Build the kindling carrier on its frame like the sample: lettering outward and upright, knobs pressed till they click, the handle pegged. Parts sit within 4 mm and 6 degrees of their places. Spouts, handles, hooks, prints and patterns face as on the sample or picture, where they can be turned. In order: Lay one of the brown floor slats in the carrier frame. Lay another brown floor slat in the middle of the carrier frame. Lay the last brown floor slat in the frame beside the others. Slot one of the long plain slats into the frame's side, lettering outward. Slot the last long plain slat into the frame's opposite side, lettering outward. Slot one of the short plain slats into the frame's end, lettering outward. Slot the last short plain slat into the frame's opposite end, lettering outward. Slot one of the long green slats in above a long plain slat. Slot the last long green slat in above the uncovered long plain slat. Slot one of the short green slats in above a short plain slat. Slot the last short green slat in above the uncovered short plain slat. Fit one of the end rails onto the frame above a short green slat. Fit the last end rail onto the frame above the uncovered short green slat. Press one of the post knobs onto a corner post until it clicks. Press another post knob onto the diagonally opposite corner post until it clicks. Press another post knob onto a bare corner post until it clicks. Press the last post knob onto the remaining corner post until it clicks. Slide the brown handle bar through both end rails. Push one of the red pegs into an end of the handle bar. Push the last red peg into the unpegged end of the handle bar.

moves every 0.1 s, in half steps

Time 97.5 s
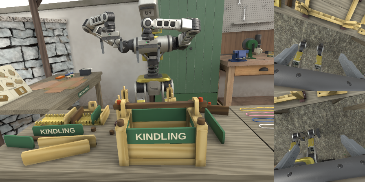C517 R458522546500600500400500503110e412475601 L514537517500600500400500503110e584491533

hold
R500502500 L500502500
Re496494498 Le501496498
Re494486498 Le502490496
Re493480497 Le502484494
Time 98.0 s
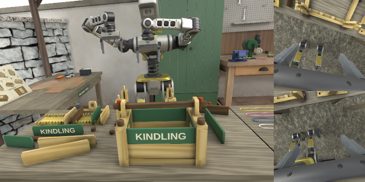C517 R458522546500600500400500503110e411473601 L514537517500600500400500503110e585490533

Re493480495 Le502482494
Re493478495 Le502482494
Re493478495 Le502482494
R500500500e495480496 Le502484496
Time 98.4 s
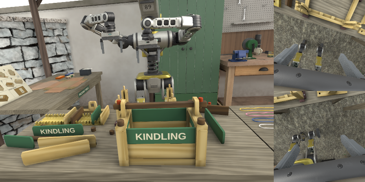C517 R458522546500600500400500503110e410468600 L514537517500600500400500503110e585486532

R500498500e496486498 L500498500e501488498
Re498494499
hold
hold
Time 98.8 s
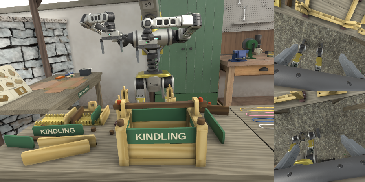C517 R458522546500600500400500503110e409467599 L514537517500600500400500503110e585484531

hold
B501500500
L500500500 B507500499
B518500498
B530500497
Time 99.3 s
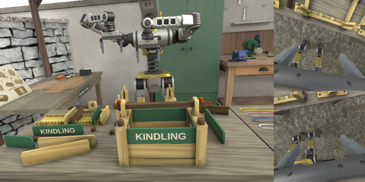C517 R457522543500600499400500503110e409467596 L514537515500600500400500503110e585484528

B541500496
B551500494
B558500493
B563499493
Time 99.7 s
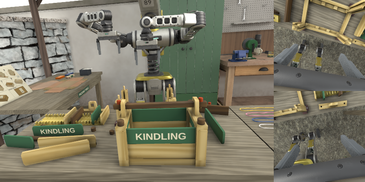C517 R456522523500600500400500505110e408467578 L512537494500600500400500505110e583484506

B565499493
B565499493
B563500493
B559500494
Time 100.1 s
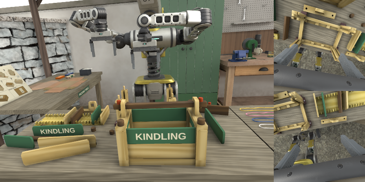C517 R452522497500600500400500507110e406467552 L508537466500600500400500507110e579484477

B552500494
B543500495
B533500496
B522500498
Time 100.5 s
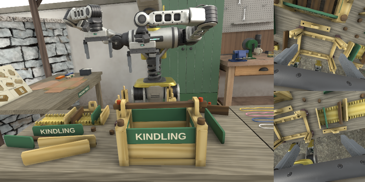C517 R450522478500600500400500509110e404467534 L505537447500600500400500509110e576484457

B510500499
hold
hold
B501500500
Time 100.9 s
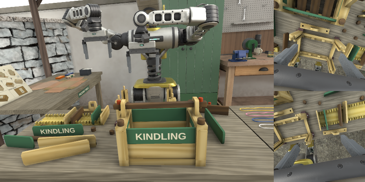C517 R449522476500600500400500509110e404467532 L504537445500600500400500509110e576484454

R499500497500502500500
R495500496500504500500
R490498498498508499500
R486496498497510497500e496506514
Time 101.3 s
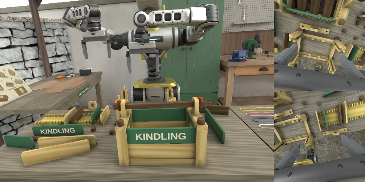C517 R448522475500600499401500512110e404467532 L504537444500600500400500509110e576484454

R480496496497514497500e497506518
R476496494497516497500e494510519
R474494495495520496500e493514521
R469494496496522494500e492516523
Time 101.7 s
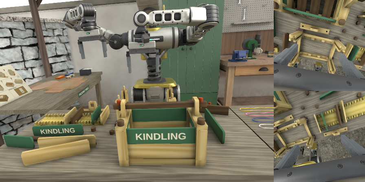C517 R444521474503600496403504524110e402469536 L504537444500600500400500509110e576484454

R467496495497524492500e492518525
R466498494497528492500e490522524
R463500495495530491500e489528526
R460502496496530489500e491528527
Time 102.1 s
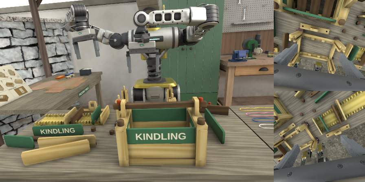C517 R436520473508599492410511543110e400475542 L504537444500600500400500509110e576484454

R460504496497530488500e491532522
R461506494499530487500
R464510493499530487500
R464514493499530487500e490540513
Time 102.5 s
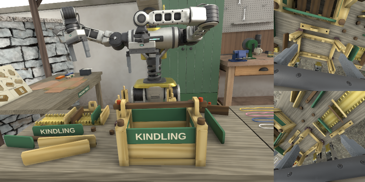C517 R428522472516598488424520561110e398482546 L504537444500600500400500509110e576484454

R468518493500530485500e490544509
R472520490503528484500e489544504
R476522485504526485500e490544493
R481526483504524485500e491544492
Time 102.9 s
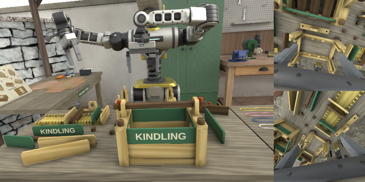C517 R421526470525596485441528576110e396491547 L504537444500600500400500509110e576484454

R484528482506524485500e491542485
R489528480508522486500e492536477
R492528477509520489500e491532475
R496526474510518491500e496528470
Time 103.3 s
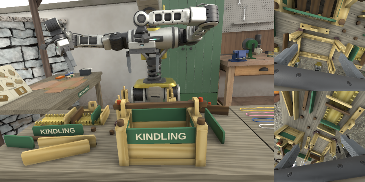C517 R419532465533593485458528586110e394500543 L504537444500600500400500509110e576484454

R499522471509516493500
R499522471511516496500
R499518471512514498500e498516460
R499516471511514500500e499502461 Le499496502
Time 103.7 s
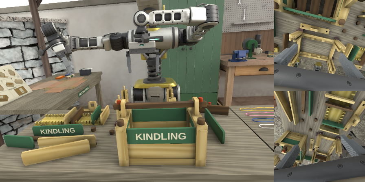C517 R418536459535593489469522593110e394504535 L504537444500600500400500509110e576484454

R499512471512514503500e500494463 Le499498502
R496506470512514507500e504490460
R492504468513516510500e504484456 Le502498501
R490500472511514511500e506480466
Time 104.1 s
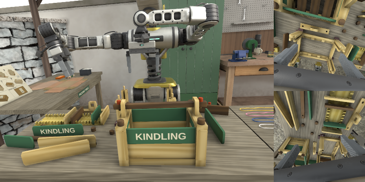C517 R418538453530595494478513597110e394502526 L504537444500600500400500509110e576483454

R487498479508514512500e505480472
R484494480508514512500e507476475 Le498504499
R481490483507514514500e507472479
R478486484506514516500e507476479
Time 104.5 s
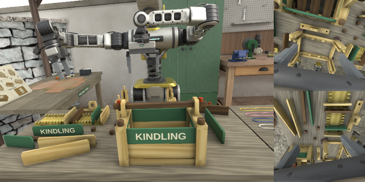C517 R414537449521598497488506599110e395497521 L504538444500600500400500509110e576484454

R479486489504514515500e506474485
R477486492505514513500e507472490
R475482492503514512500e507474490
R476482494503512512500e507476490
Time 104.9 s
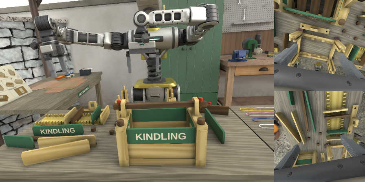C517 R409534446511599499498501600110e397491518 L504537444500600500400500509110e576484454

R477484497502512512500e505478498
R479486498502510512500e504482500
R484486497501508509500e504484495
R487488499501508507500e504486495
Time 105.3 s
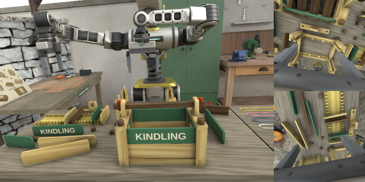C517 R405530446503600500506500600110e398487517 L504537444500600500400500509110e576484454

R489492500500506504500e503490499
R491496501501504503500
R496498500
hold
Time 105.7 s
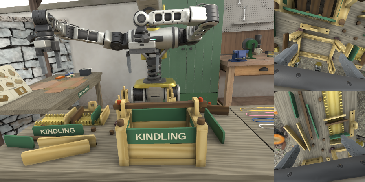C517 R403529446500600500509500600110e398486517 L504537444500600500400500509110e576484454

hold
hold
R505518509504500502460
R512540518506500501460
R514572523509500499460
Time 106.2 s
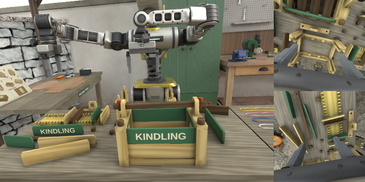C517 R405535448500600503509497600070e398487517 L504537444500600500400500509110e576484454

R516594524512500498460
R515610522512500498460
R513616516507500499465e494538498
R508618512504500500500e496540494
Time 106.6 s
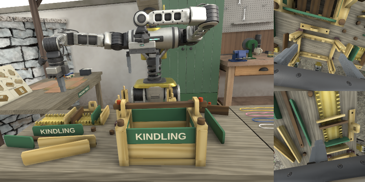C517 R408559453501599511509489599000e397494517 L504537444500600500400500509110e576484454

R503614508e499532487
R502598505e502520486
R501580503500500500500
R500558500
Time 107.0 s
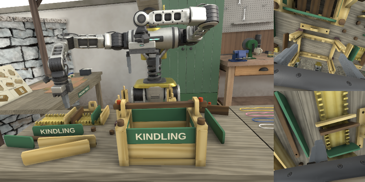C517 R408579454500599512509488599000e397499514 L504537444500600500400500509110e576484454

R501538498e501516494
R500518500e499512502
Re498506504
hold
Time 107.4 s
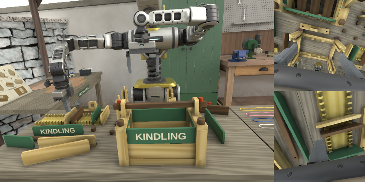C517 R408583453500599511509489599000e397502513 L504537444500600500400500509110e576484454

hold
R498522499
R499544497
R501554498501500498500
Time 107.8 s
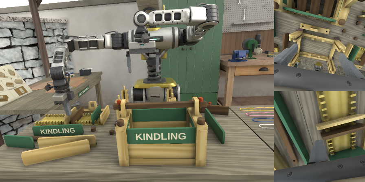C517 R408589453501599512509488599000e397503512 L504537444500600500400500509110e576484454

R501554498
R501546503
R501534507
R501518513
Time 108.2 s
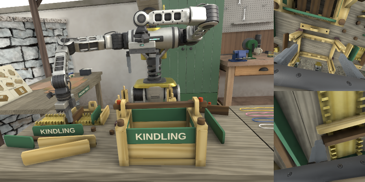C517 R408597454501599512509488599000e398506509 L504537444500600500400500509110e576484454

R501506518
hold
hold
hold
R502500516
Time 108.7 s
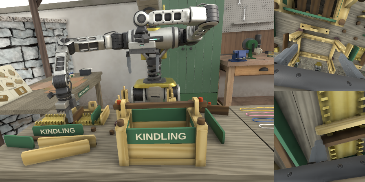C517 R408597454501600510509490599000e398506510 L504537444500600500400500509110e576484454

R500496520
R501494522
R503492523
R502490525
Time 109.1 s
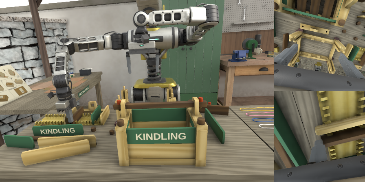C517 R408597455501600508509492599000e397506512 L504538443500600500400500509110e576484454

R503486529
R502484531
R503482534
R504480536
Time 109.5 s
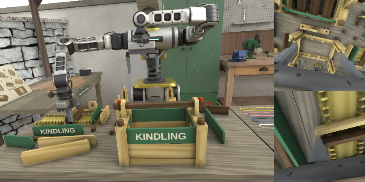C517 R408597455501600507508493599000e397506513 L504538443500600501400500509110e576484454

R503478538
hold
hold
R503478538
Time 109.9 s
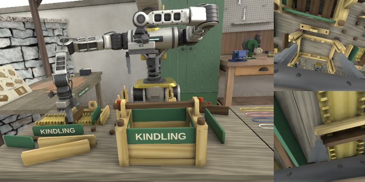C517 R408597455501600506508494599000e397506514 L504538443500600501400500509110e576484454

hold
hold
R503478538
hold
hold
hold
R504480536
R504482536
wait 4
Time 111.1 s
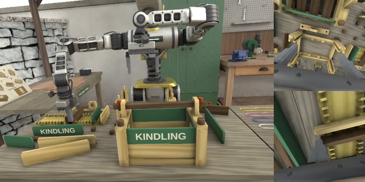C517 R408597455501600506509494599000e397506515 L504538443500600501400500509110e576484454

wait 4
R502484536
hold
R502484536
hold
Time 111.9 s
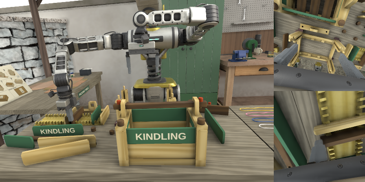C517 R408596455501600506509494599000e397506515 L504538443500600501400500509110e576484454

R503482534
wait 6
R503482534
hold
hold
hold
hold
hold
R503482534
hold
hold
hold
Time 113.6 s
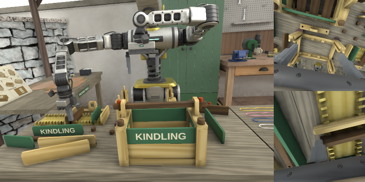C517 R408596456501600506509494599000e396506515 L504538443500600501400500509110e576484454

hold
hold
R503482534
hold
hold
hold
hold
R503482534
hold
hold
hold
hold
R503482534
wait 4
R503482534
R502482536
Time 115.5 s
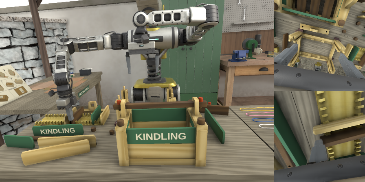C517 R408595456501600506509494599000e396506516 L504538443500600501400500509110e576484454

R503482538
hold
R503482538
hold
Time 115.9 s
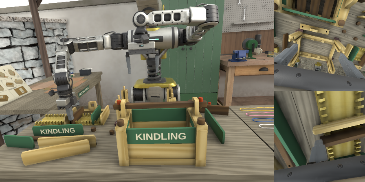C517 R408595456501600505509495600000e396506516 L504538443500600501400500509110e576484454

hold
R503482538
hold
hold
R503482538
hold
hold
R503482538
hold
hold
R503482538
hold
hold
hold
R503482538
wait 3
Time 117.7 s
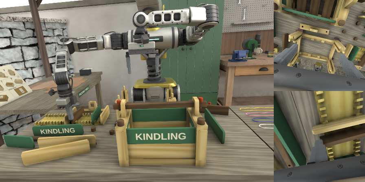C517 R408595456501600505509495600000e396505517 L504538443500600501400500509110e576484454

R503482538
hold
hold
hold
R504482536
hold
hold
R503480538
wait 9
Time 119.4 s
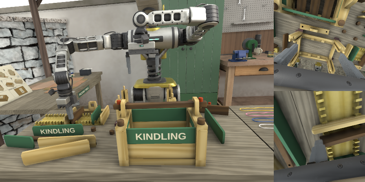C517 R408594457501600505509495599000e396505517 L504538443500600501400500509110e576484454

hold
hold
R504480536
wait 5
R503482538
R502484540
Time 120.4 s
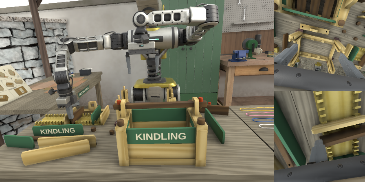C517 R408594457501600505509495599000e396505518 L504538443500600501400500509110e576484454

R504484541
R503486543
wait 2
R503486543
hold
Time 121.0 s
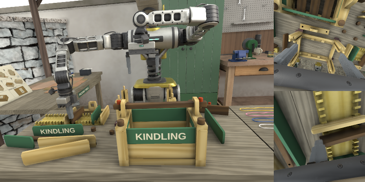C517 R408594457501600504509495600000e396505518 L504538443500600501400500509110e576484454

hold
hold
R503486543
hold
hold
hold
R503486543
hold
hold
hold
R504484541
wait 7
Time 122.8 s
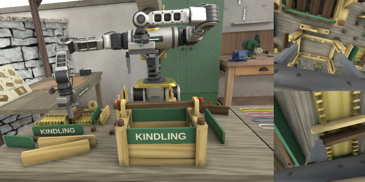C517 R408593457501600505509495600000e396505519 L504538443500600501400500509110e576484454

R504484541
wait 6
R504486541
hold
R502486540
hold
R502486540
hold
R504486541
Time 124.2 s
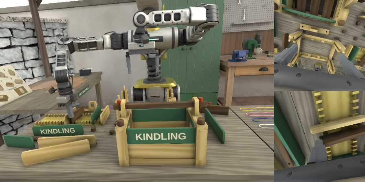C517 R408593458501600505509495600000e395505519 L504538443500600501400500509110e576484454

hold
hold
R502500536
R501508533
